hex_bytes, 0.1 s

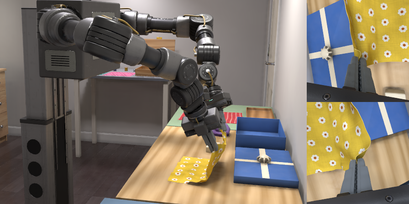R 189 393 1237, 44 87 23, 89 -37 -28, 2. L 253 394 1459, 24 87 -43, -72 46 53, 2. Base. Camera 523, 0 20 98, 100 -1 0

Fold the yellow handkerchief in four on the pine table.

800800800800800800FCC800800800800800800F86800800800
